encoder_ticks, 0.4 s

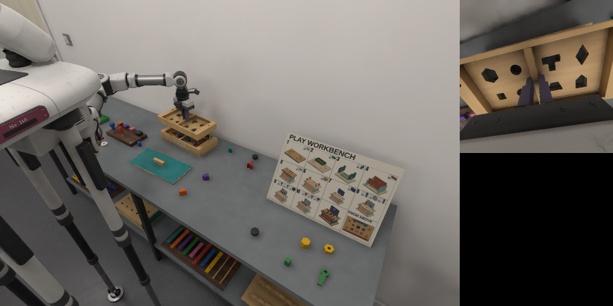R joints -34 102 92 96 79 87 -42, 755 -130 970, 0 0 -100, -33 -94 0, 12. Torso joints 656. Base. Camera -287 -790 1651, 74 29 -61, 35 -94 -3
1660,3203,3095,3139,2943,3038,1572,12,656,0,0,2048

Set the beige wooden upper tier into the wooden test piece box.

1659,3204,3096,3131,2942,3038,1572,7,656,0,0,2048
